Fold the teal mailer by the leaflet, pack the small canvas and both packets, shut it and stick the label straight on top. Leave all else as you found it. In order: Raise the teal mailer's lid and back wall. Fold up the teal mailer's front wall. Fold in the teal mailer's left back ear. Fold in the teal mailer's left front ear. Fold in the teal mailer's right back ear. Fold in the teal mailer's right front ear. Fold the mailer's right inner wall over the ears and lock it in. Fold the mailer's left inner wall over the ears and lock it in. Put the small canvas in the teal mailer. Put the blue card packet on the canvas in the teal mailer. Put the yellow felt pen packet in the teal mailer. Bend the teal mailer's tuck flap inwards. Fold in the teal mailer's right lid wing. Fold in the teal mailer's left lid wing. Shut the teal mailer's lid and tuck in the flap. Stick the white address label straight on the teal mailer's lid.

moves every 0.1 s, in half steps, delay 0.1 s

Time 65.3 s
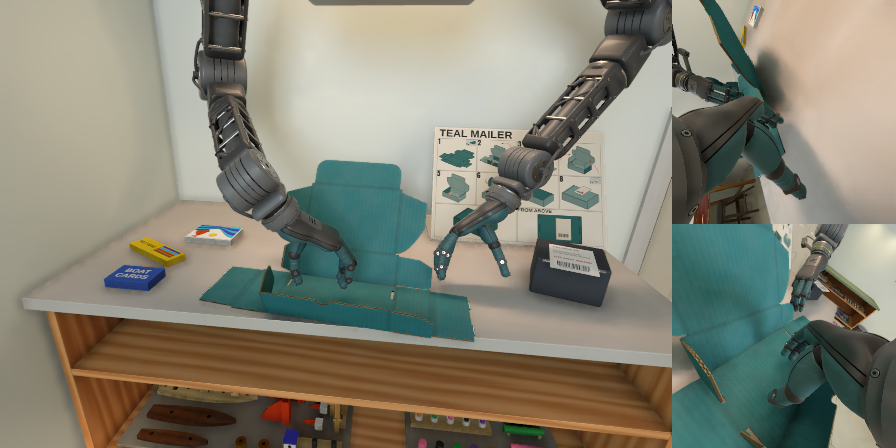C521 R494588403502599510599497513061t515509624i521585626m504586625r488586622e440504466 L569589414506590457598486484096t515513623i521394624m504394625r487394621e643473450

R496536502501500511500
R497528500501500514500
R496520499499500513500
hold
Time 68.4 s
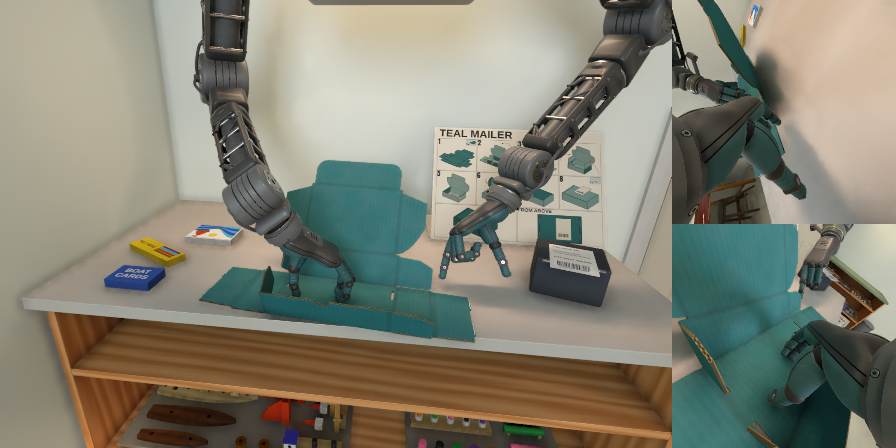C521 R493594403497600509599502513061t515509624i521585625m504585625r487586622e441505464 L569589414506590457598486484072t515512623i515395624m506456574r490460566e643473450

hold
hold
Rm498511504
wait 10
L485504502
L468510506
Rm498511504 L458512503
L461510495
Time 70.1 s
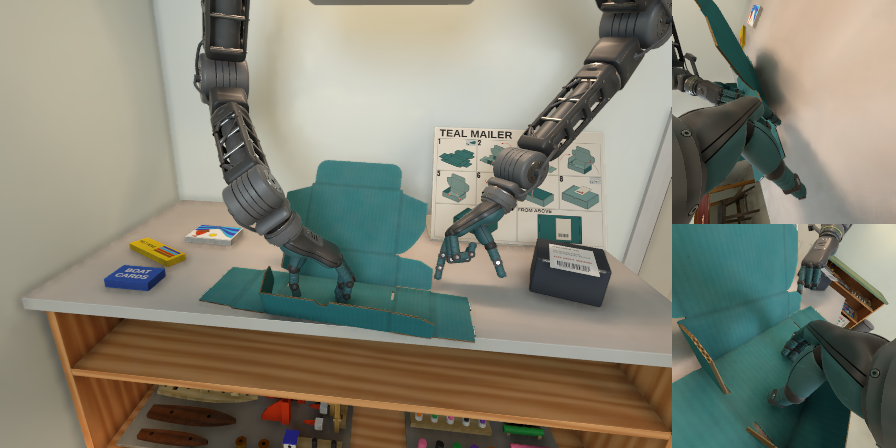C521 R493594403497600509599502513061t515509624i521585625m504585625r487586622e441505464 L566590414506590457598486484072t515513623i515395624m506456574r490460566e641475451

L475506483
L487500470
L490488462
L485478460503502500500
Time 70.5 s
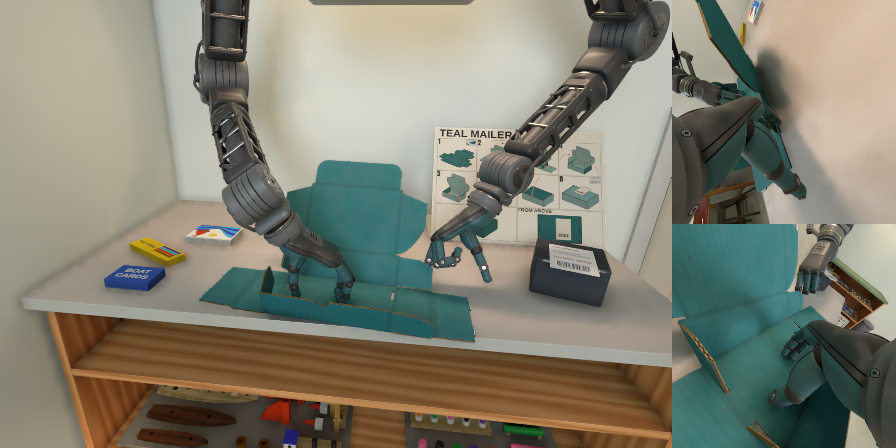C521 R493594403497600509599502513061t515509624i521585625m504586625r487586622e441505464 L560591411506590457598486484072t515513623i515395624m506456574r490460566e638480450

L470470458516502503500
L456466456531504504500i499499500
L448472465548504503500
L445480478559502499500e488542380
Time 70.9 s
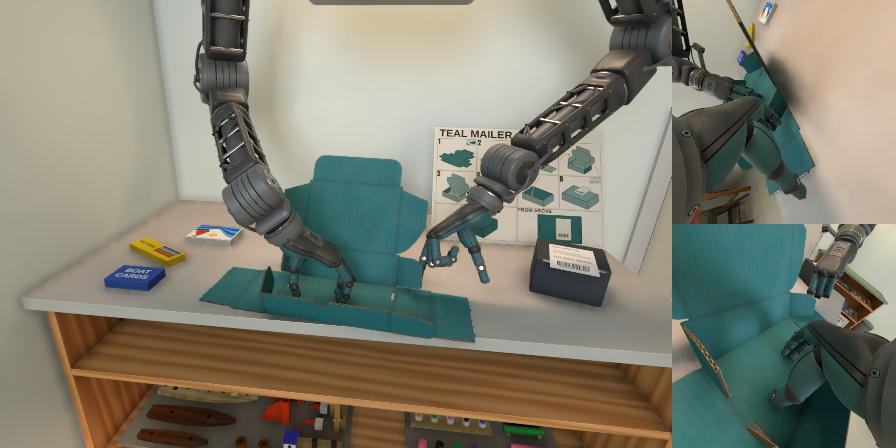C521 R494594403497600509599502513061t515509624i521585625m504585625r487586622e441505464 L554586403505594467598488482072t515513623i516396624m506456574r490460566e642483435

L437490493561502495500i499498499
L430498507559502488500
L434508517549502484500
L448516523536502484500
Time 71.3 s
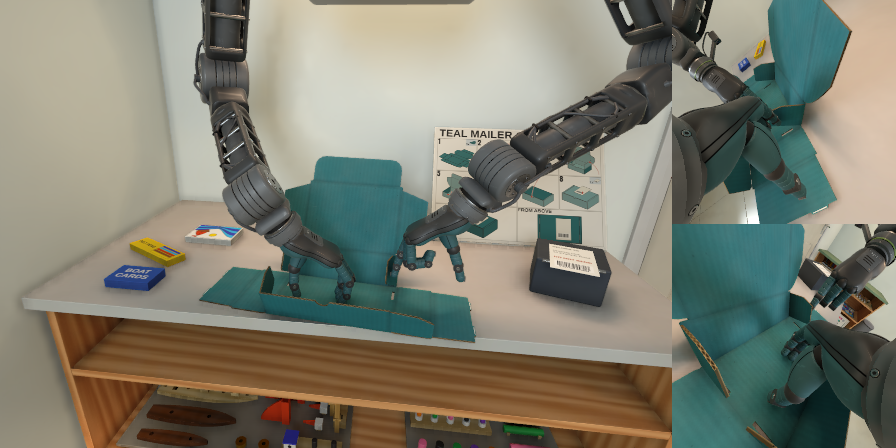C521 R494594403497600509599502513061t515509624i521585625m504585625r487586622e441505464 L541584403509599507597492477071t515513623i515396624m506456574r490460566e635494416

L466520529523502489500i500498499
L480520525514500493500
Rm497510504 L491516522507500495500i501500499
L495512517504500498500i501501500
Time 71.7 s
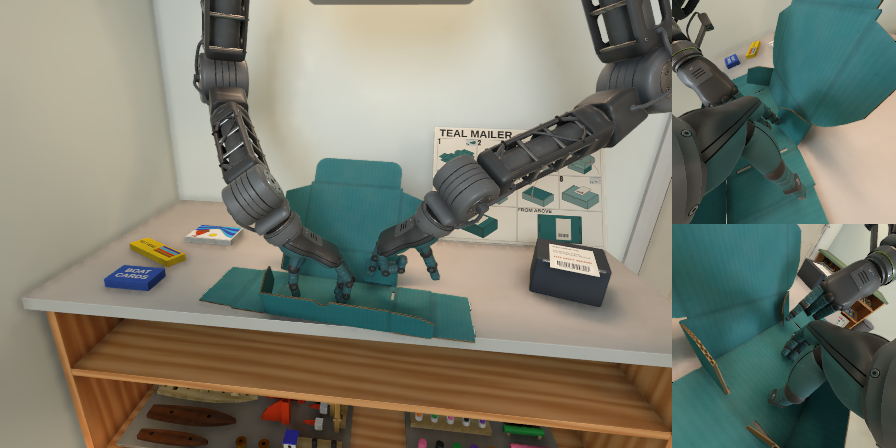C521 R493594403497600509599502513062t515509624i521585625m504586625r487586622e441505464 L533588408518595525596489474072t515513623i514394623m506456574r490460566e624502413

L503504505500500500500i501503501
L509492489496500502500i501504502
L520482475490498505500i501506502
L526474467485498508500i500507502
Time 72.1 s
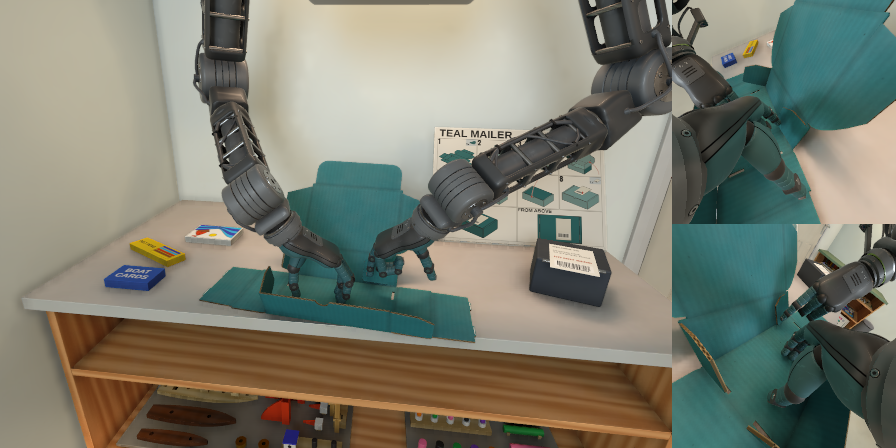C521 R493594403497600509599502513061t515509624i521585625m504586625r487586622e441505464 L533588410518595526596489474071t515513623i515396624m506456574r490460566e623502414

L545478467474498512500i500506502
L562484472461498517500i500498500
L571492485454500516500i500493498
L566500497448500510500i500492498
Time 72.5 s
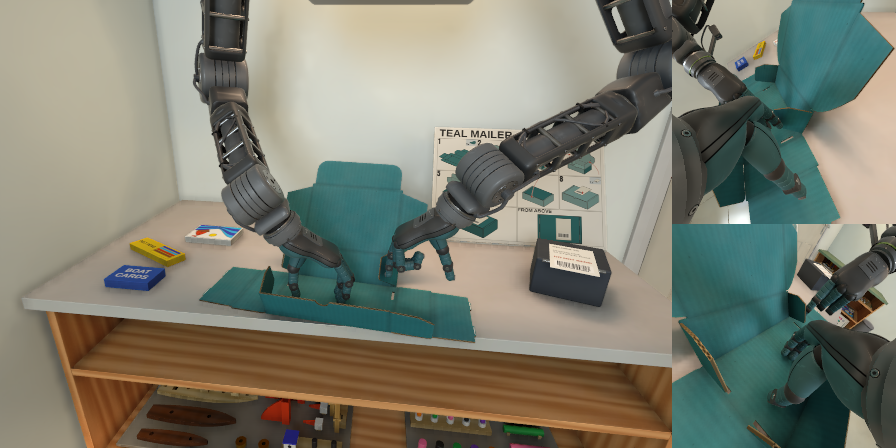C521 R493594403497600509599502513062t515509624i521585625m504586625r487586622e441505464 L541584403510599508597492477068t515513623i516402626m506456574r490460566e635494415

L568502480461500505500
Rm497511503 L584496444480500501500
L576500410503504497500e531464434
Rm498511503 L542512409524510491500e495504429
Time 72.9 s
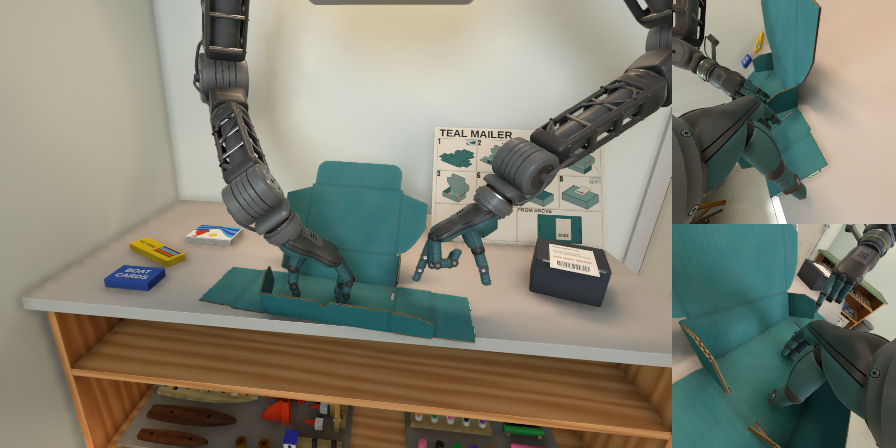C521 R493594403497600509599502513062t515509624i521585625m503586625r487586622e441505464 L556584396505598482597492479072t515513623i515394624m506456574r490460566e647482418

L510520419536516486500e463542439
L496520419542518486500e442558439
Rm499509504 L489524416546520484500
L481526406550522485500
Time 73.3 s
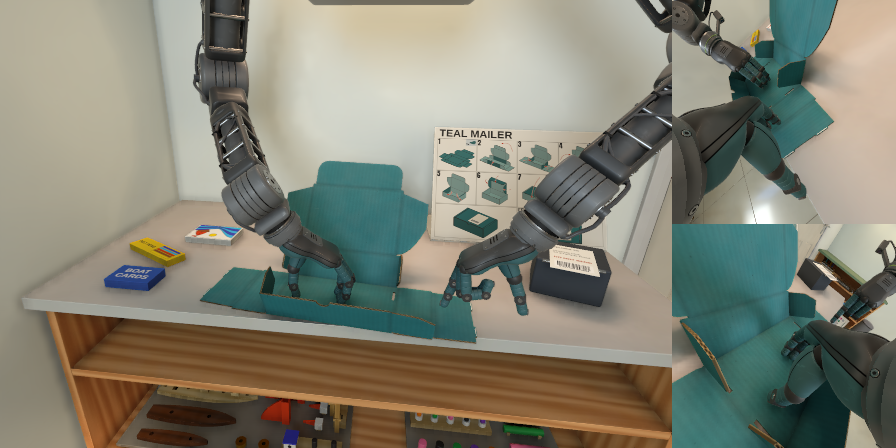C521 R493594402497600508599502513062t515509624i521585625m503587625r487586622e441505464 L562587379512599502594489468072t515513623i516394624m506456574r490460566e641487404

L470522410540520487500
L465512421522510493500
L459508453
Rm498508503 L451508489
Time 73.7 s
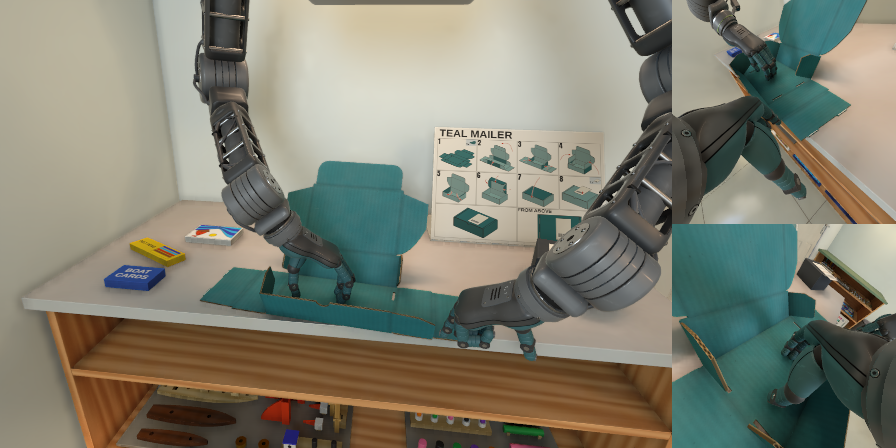C521 R493594402497600508599502513062t515509624i521585625m504587625r487586622e441505464 L556591362521594527589493454072t515513623i516394624m506456574r490460566e620498386

L459506522
L486502541498500499500
L509496548
Rm499507504 L512488550
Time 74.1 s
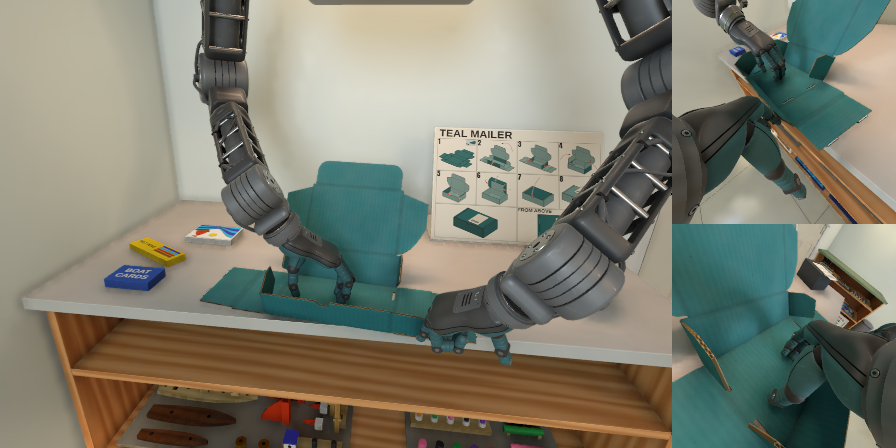C521 R493594402497600509599502513062t515509624i521585625m504587625r487586622e441505464 L548592363522594527589493454072t515513623i515394624m506456574r490460566e616501386

Rm499507504 L500482551495498503500
L488476559485498511500
L473476564473498519500
Rm498507504 L457478558460498524500
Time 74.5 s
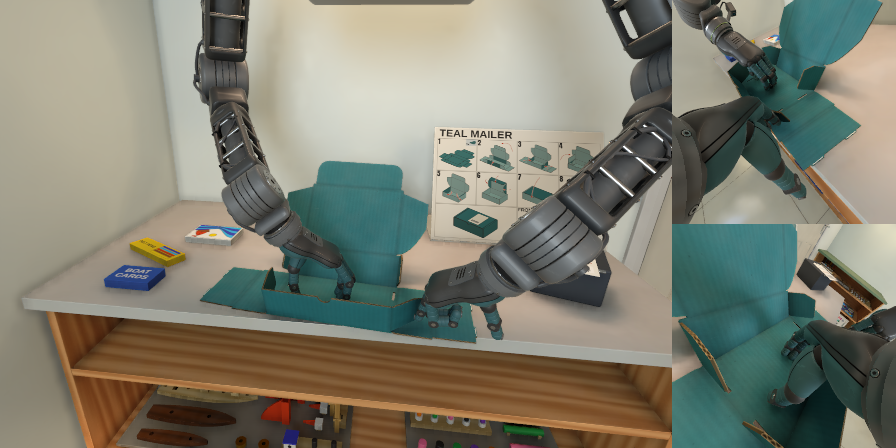C521 R494594402497600509599502513062t515509624i521585625m504586625r487586622e441505464 L548589374519596522589493455072t515513623i515395624m506456574r490460566e624499393

L442486545455498521500
L432494528451500513500i500498499
L431502512456500504500
L440508498465500501500i500497499
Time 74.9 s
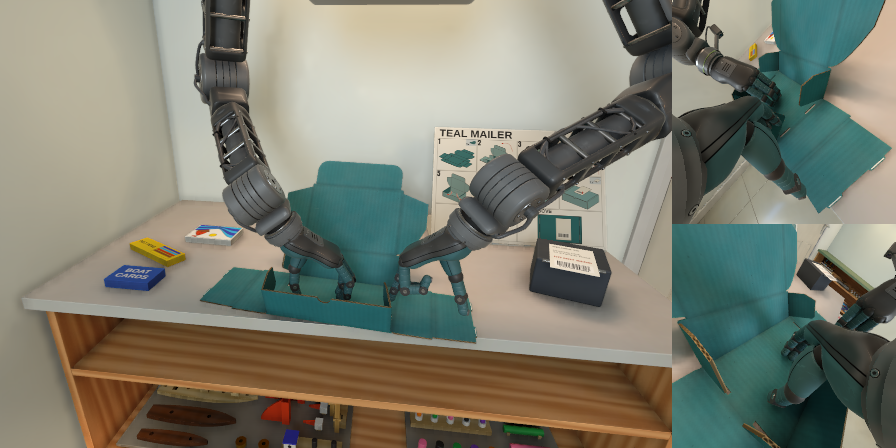C521 R494594402497600509599502513061t515509624i521585625m504585625r487586622e441505464 L537586382506599492590491458071t515513623i515396624m506456574r490460566e629498404

L457512489476498500500i500495498
L474512485486498501500
L485508487493500499500i500496498
Rm498507503
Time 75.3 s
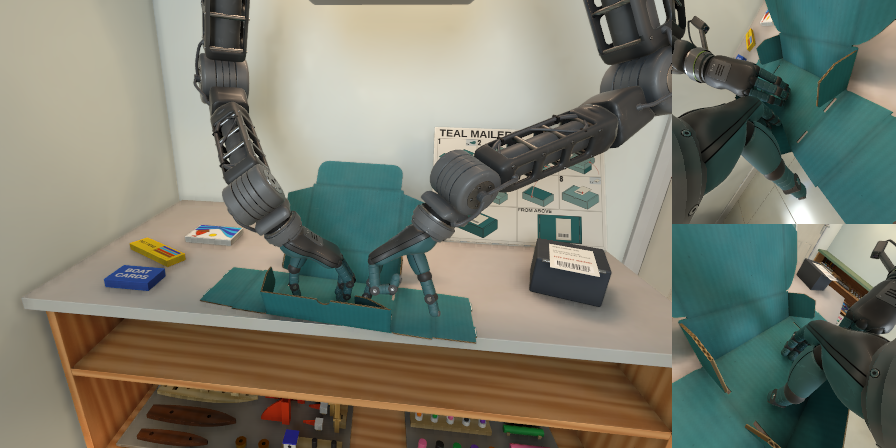C521 R494594402497600509599502513062t515509624i521585625m504586625r487586622e441505464 L527588380505596474591484461072t515513623i516396624m506456574r490460566e622503408

hold
Li499495498
hold
Li499495498
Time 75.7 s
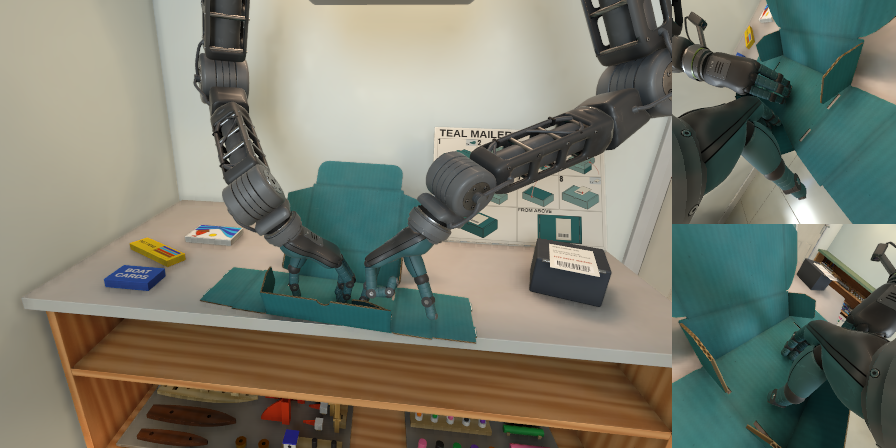C521 R494594402497600509599502513062t515509624i521585625m504586625r487586622e441505464 L526588379506596472591483461072t515513623i515395624m506456574r490460566e621503408

Rm499507504
hold
L503502500i500499500
Li500501500
L500502500
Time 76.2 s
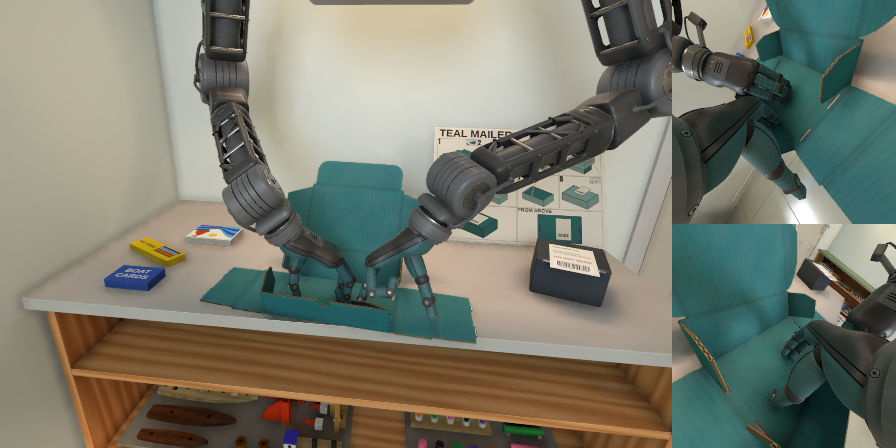C521 R494594402497600509599502513062t515509624i521585625m504586625r487586622e441505464 L526588379506596472591483461074t515513623i515391622m506456574r490460566e621503408

Li500502501
Li500502501
L500502497499500502500i500502501
L497502495i500502501
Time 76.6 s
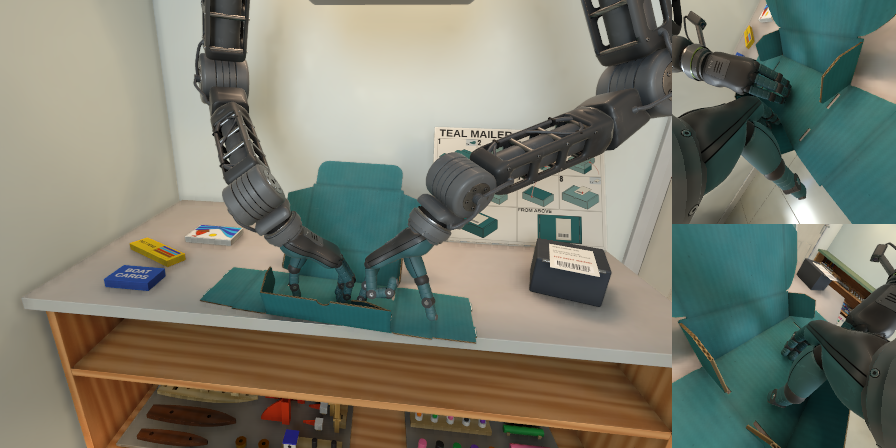C521 R494594402497600509599502513062t515509624i521585625m504586625r487586622e441505464 L526588379506596472591483461073t515512623i515393623m506456574r490460566e621503408

L506498500503500500500i500502501
L515492510506500500500
L529488518511500499500
L541486520518500500500
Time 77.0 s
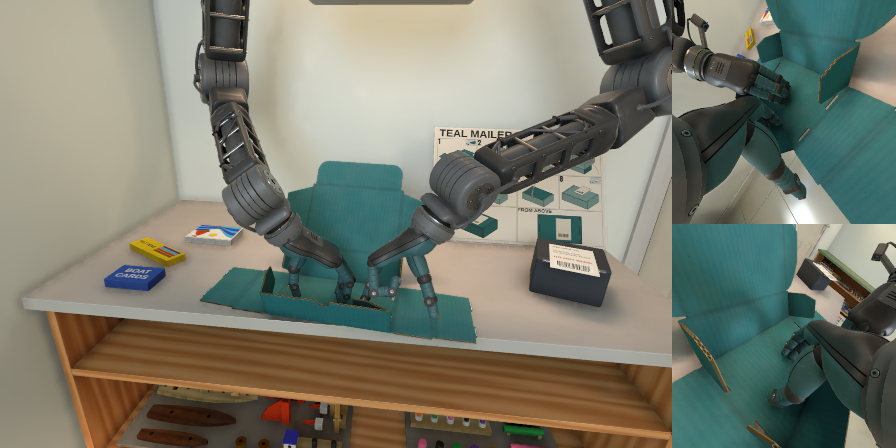C521 R494594402497600509599502513062t515509624i521585625m504586625r487586622e441505464 L527587380505597475591485460072t515512623i515395624m506456574r490460566e622503408

L558490506530500500500
L571494495538500499500
L565500480542500494500
Rm499507503 L552506477539502489500i500499500
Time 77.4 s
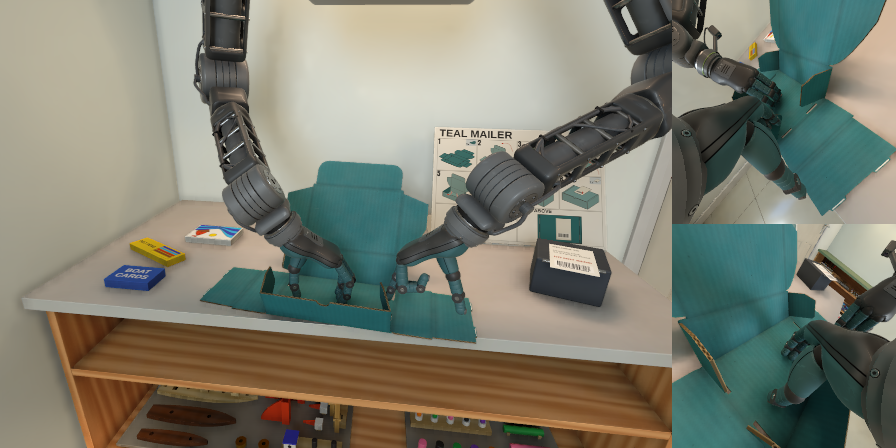C521 R494594402497600509599502513062t515509624i521585625m504586625r487586622e441505464 L540586382506600496590493458072t515512623i515395624m506456574r490460566e630497403

L527506481525502490500
L509502492510500495500
L502500501
Rm498506504
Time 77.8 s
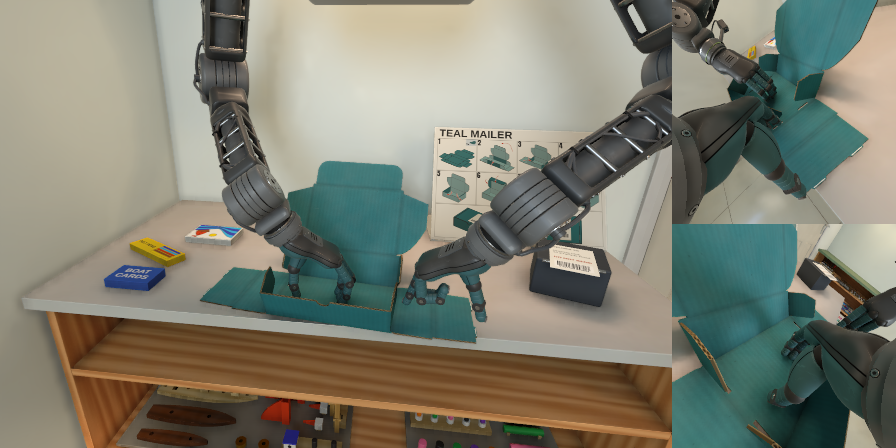C521 R494594402497600508599502513062t515509624i521585625m504586625r487586622e441505464 L545586379511599511590495457072t515513623i515396624m506456574r490460566e629496397

hold
Rm498506504
hold
Li501499500m500500508r500501503
Li503499500m499492528r500501519
Li505499500m498466546r498479547
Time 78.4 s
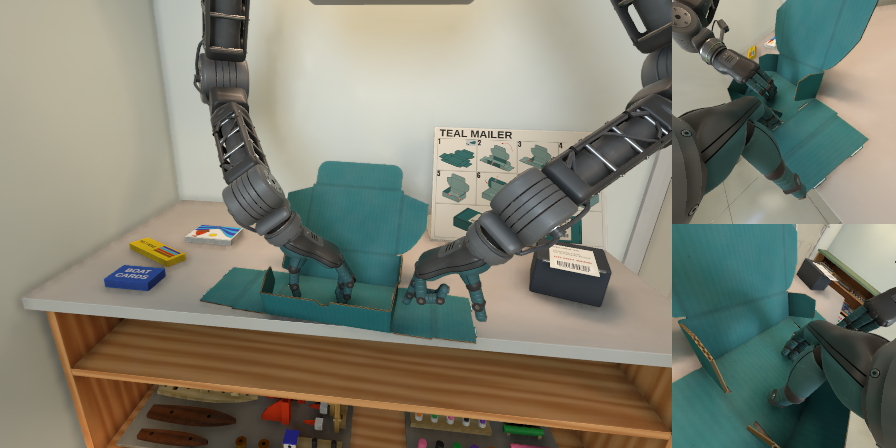C521 R494594402497600509599502513062t515509624i521585625m504586625r487586622e442505464 L545586379511599511590495457071t515513623i516395624m506457579r490461568e629496397

Lm498443541r497445552
Lm499446522r497439535
Li501499500m500473505r500453509
Lm500487499r501482498
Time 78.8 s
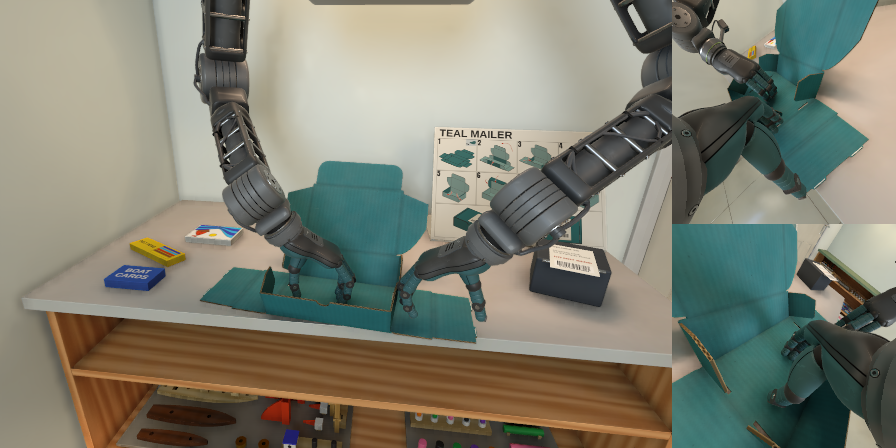C521 R494594402497600509599502513062t515509624i521585625m504586625r487586622e442505464 L545586379511599511590495457096t515513623i520395624m504401626r487408624e629496397

Rm499506504 Lr500491498
L503500500t500491502i500505502m500504500r500503499
L516502488507496498500t500483502i500512501m500512500r500512500
L534504471515494495500i500512501m500512500r500512500
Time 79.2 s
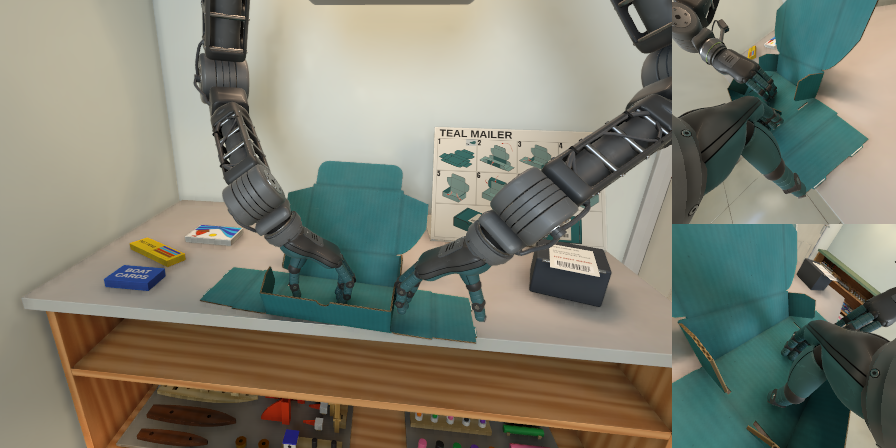C521 R494594402497600509599502513062t515509624i521585625m504586625r487586622e442505464 L545586379511599511590495457096t515508624i521397625m504398625r488398622e629496397

L548506454524490491500t500495500i500511500m500505500r500505500
L552508450526488491500t500497500i500503500m500505500r500504500
L551512449528488490500i500499500m500501500
L544516453528488490500t500489500i500503500m500503500
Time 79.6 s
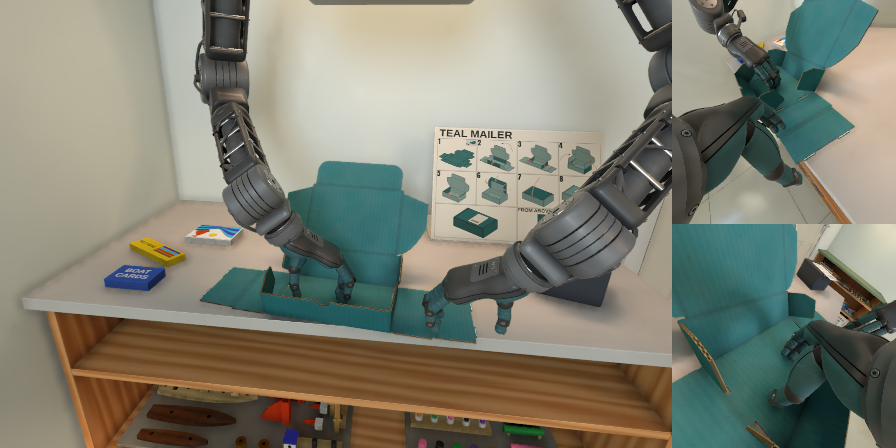C521 R494594402497600509599502513061t515509624i521585625m504585625r487586622e442505464 L555588371515595528593496463074t515497625i521409626m504408625r488408622e629495392

L530524457528486490500t500498500i500501500m500501500
L520532462528488490500t501490500i500506500m500504500
L511534470526490491500t500505500i500501500m500501500
Rm498507504 L506530476522490493500
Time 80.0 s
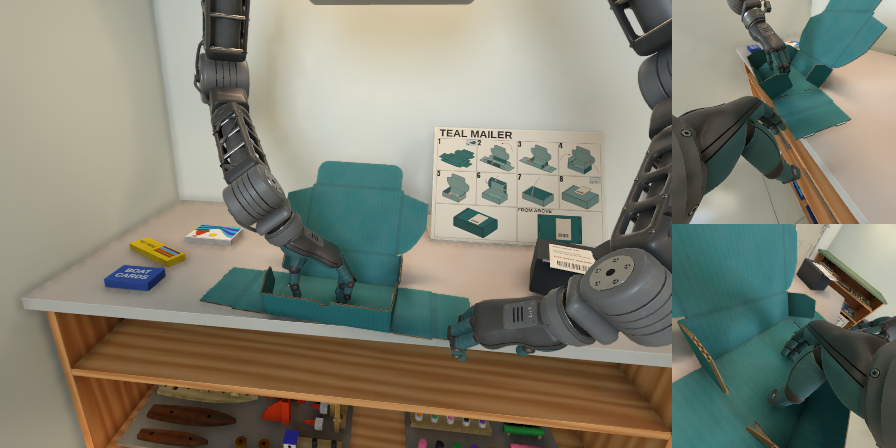C521 R494594402497600508599502513061t515509624i521585625m504585625r487586622e442505464 L561593363518586548596497471063t515490625i521412626m504411625r488410622e620498386

L503520487514494493500i500498500
hold
hold
hold
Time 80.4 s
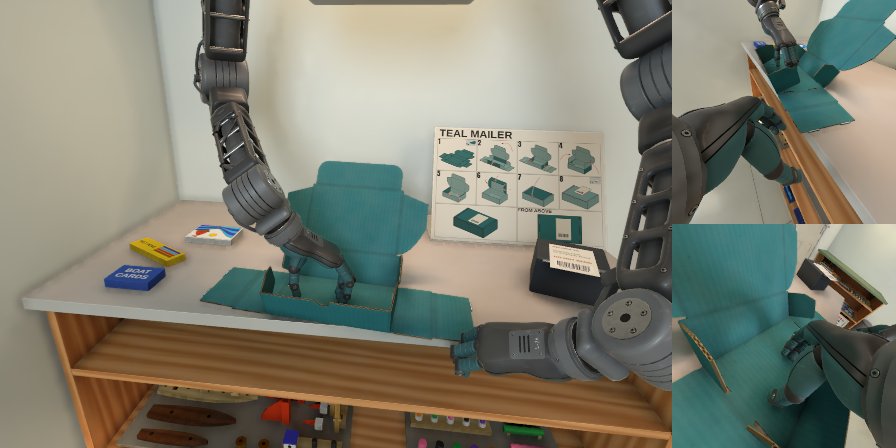C521 R494594402497600509599502513061t515509624i521585625m504585625r487586622e442505464 L561596361519581556596496474070t515496625i521411626m504410625r488410622e611500381

L502512504510500498500t500491500i500509500m500511500r500511500
L502524507517498496500t500490500i500510500m500512500r500512500
L500534516520498496500t500490500i500510500m500511500
L501536523515500495500t500497500
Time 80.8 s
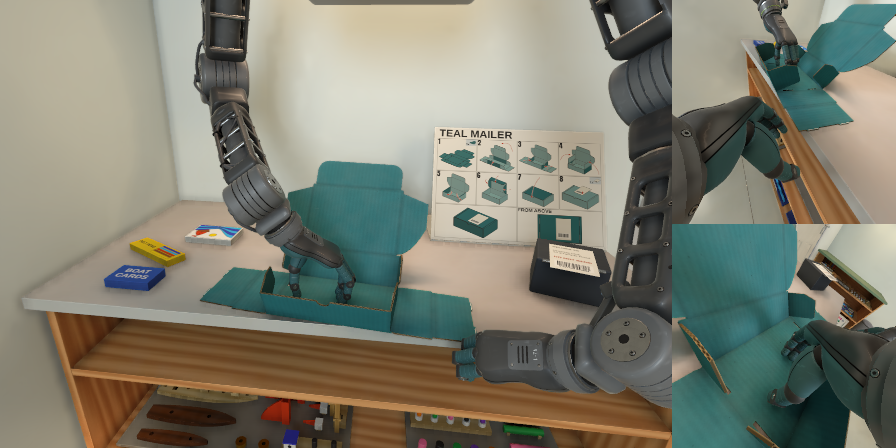C521 R494594402497600509599502513062t515509624i521585625m504586625r487586622e442505464 L561599362519576562597496475053t515488625i521419626m504420625r488420622e606501379

L500524530511500496500t500498500i500503500
L502504528510500498500t500501500
L503476521t500495499i500504499m500502499
Rm499507503 L496450510503496503500t500498500i500501500m500499500
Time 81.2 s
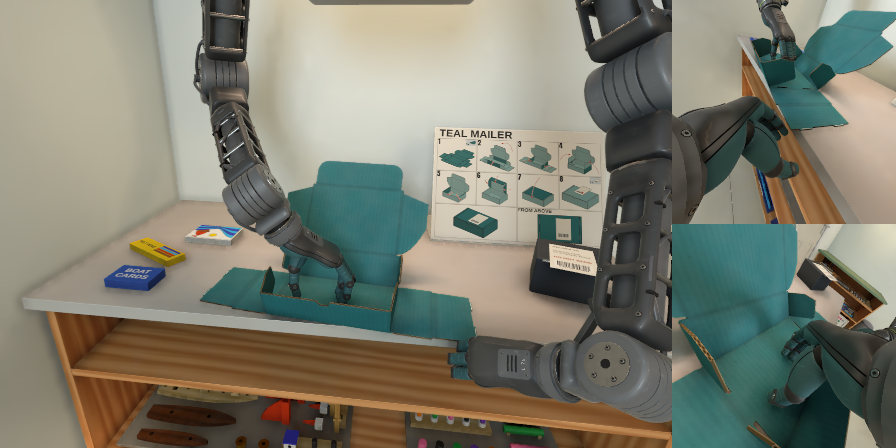C521 R494594402497600509599502513061t515509624i521585625m504585625r487586622e441505464 L561602368521569569597497474048t515486625i521423626m504423625r488422622e598503378

L492434509504488511500m500499500
L487428515503480521500
L478426531496472531500i501498500
L469428547486468541500
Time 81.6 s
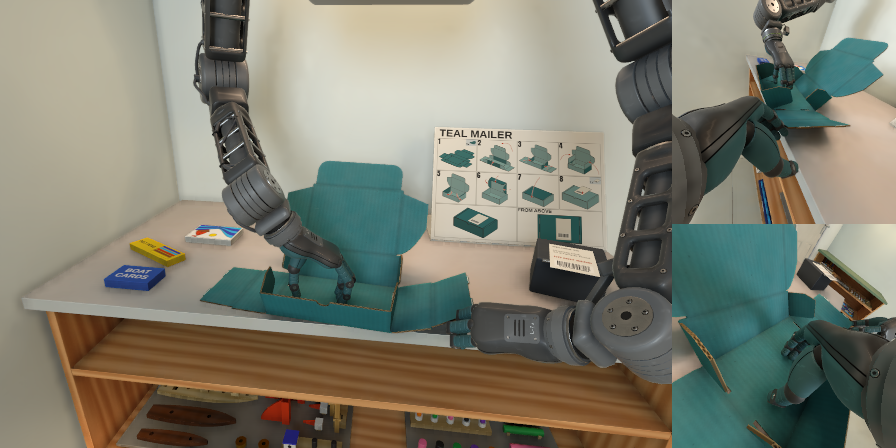C521 R494594402497600509599502513062t515509624i521585625m504586625r487586622e441505464 L558588370507571570598507484045t515484625i520424626m504423625r488422622e613502385

L457436564471468549500
Rm498505504 L445446572457472552500e573474614
Rm498504504 L439460582445482550500
Rm498503504 L440474586440490541500i502499500
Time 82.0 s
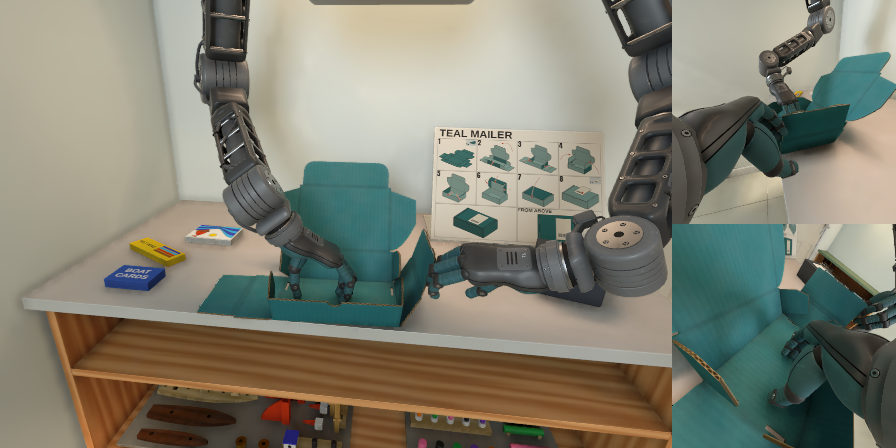C521 R494594402497600509599502513063t515509624i521585625m504588625r487586622e442505464 L547576382468581549593537498046t515484625i521424625m504423625r488422622e630497406

Rm498502504 L451484577445494526500i501499500
L466490566456498517500
Rm497501504 L483496546468500509500i499501500
Rm497501503 L495500533478500504500
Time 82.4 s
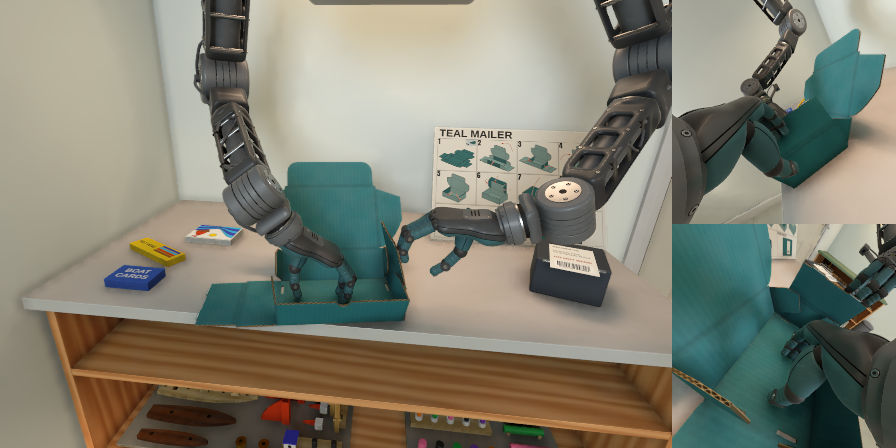C521 R494594403498600509599501513063t515509624i521585625m505588625r487586622e441505464 L538573395452586518585550485046t515484625i522422626m504423625r488423621e635493425

Rm497500503 L514504518487500502500
L531506504
Rm498499503 L546510490
L557514484
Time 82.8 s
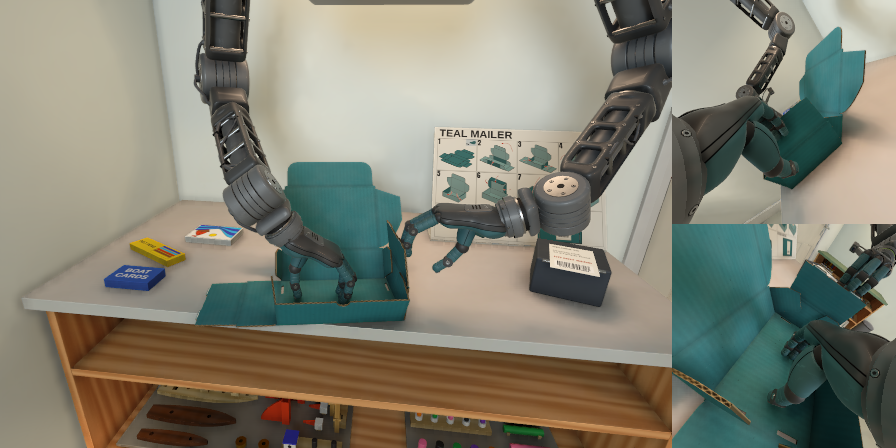C521 R494594403498600509599501513063t515509624i521585625m504588625r487586622e441505464 L542573398451587511584550481045t515484625i521423625m504423625r488423622e637490430

Rm498499503 L568522480502500504500
Rm498498503 L577530479502500507500
L572534481502500510500r499500500
Rm498498503 L561532485501500508500e495508488
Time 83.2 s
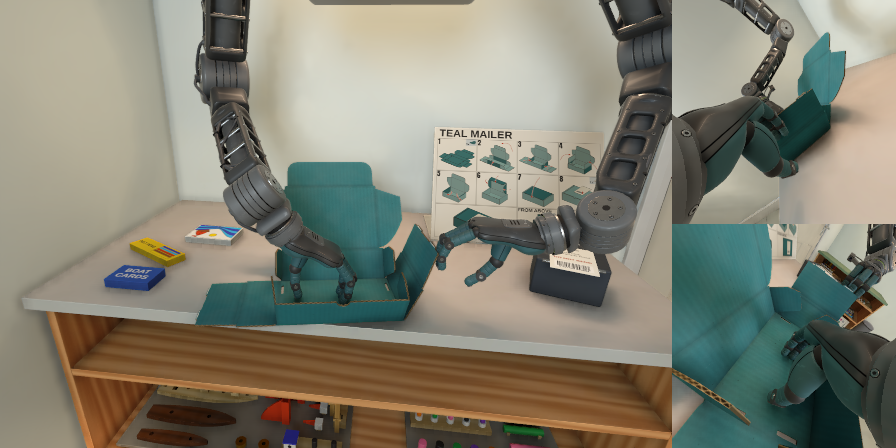C521 R494594403498600509599501513062t515509624i521585625m504587625r487586622e441505464 L556578394448585512583553481045t515484625i521424625m504423625r488423622e639489430

Rm498497503 L538520490500500506500
hold
Lr501500500
hold
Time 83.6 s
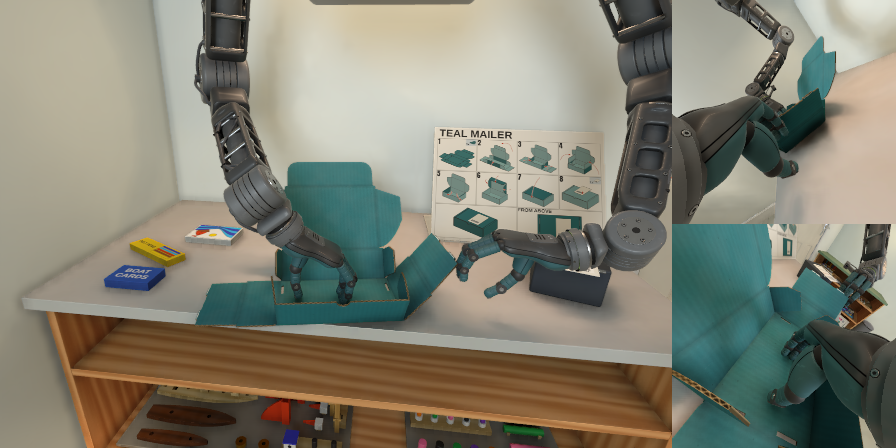C521 R494594403498600509599501513062t515509624i521585625m504587625r487586622e442505464 L563582393445583512581556481045t515484625i521424625m504423625r487423622e638490428

Rm498497503
Rm498496503
hold
L497500500
hold
Rm498496503
hold
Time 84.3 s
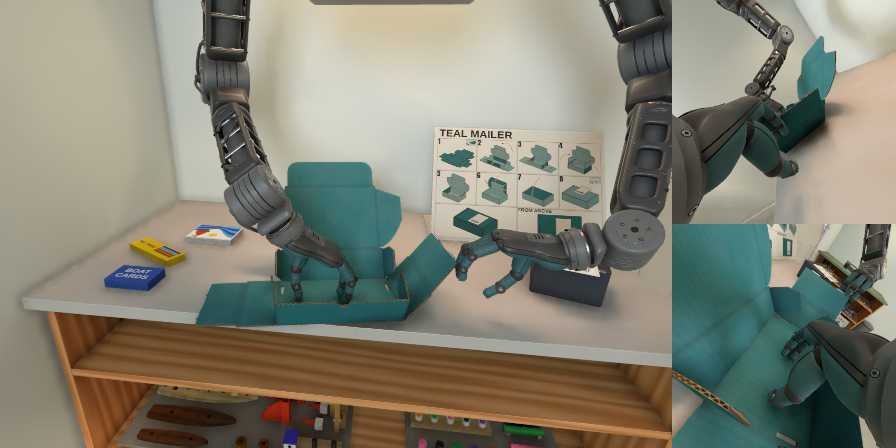C521 R494594403498600509599501513062t515509624i521585625m504586625r487586622e442505464 L563582393445583512581556481045t515484625i521424625m504423625r488423622e638490428

hold
Rm498495503e492504488
Re463502473
R486524501e439498457
Re431496448
